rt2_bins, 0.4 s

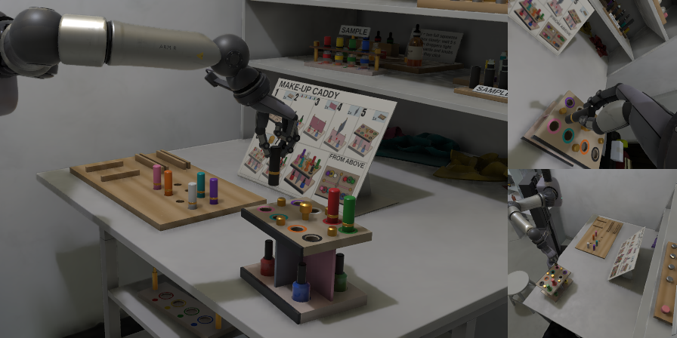R 176 -635 1011, 0 1 -100, 79 -61 0, 12, tips 13 27 104, 20 51 105, 5 52 105, -8 36 47. Base. Camera -838 -1145 1327, 84 46 -30, 48 -88 2

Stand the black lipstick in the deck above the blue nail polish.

0 86 70 124 127 128 77 254 128 128 128 128 128 128 128 128 128 128 128 128 128 128 128
